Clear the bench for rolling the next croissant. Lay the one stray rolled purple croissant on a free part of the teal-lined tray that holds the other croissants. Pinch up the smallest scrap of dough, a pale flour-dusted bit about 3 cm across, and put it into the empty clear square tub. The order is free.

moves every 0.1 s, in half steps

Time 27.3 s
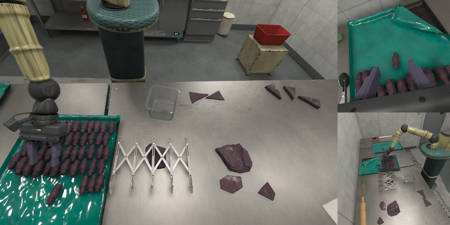C551 R413632296496571430400500505055e402526384

R502498502
hold
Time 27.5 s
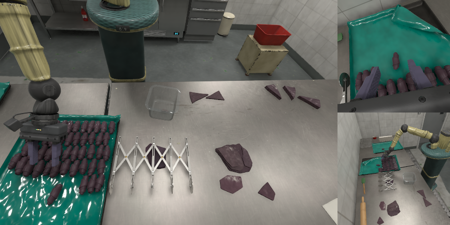C551 R413632296496571430400500505055e403526384

hold
hold
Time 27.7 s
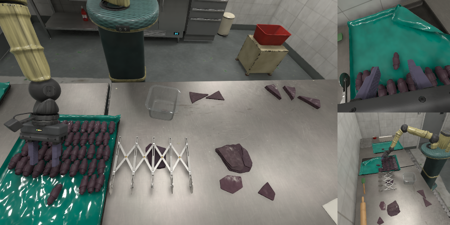C551 R413632296496571430400500505055e403526383

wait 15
R497496504
hold
R496500499
done
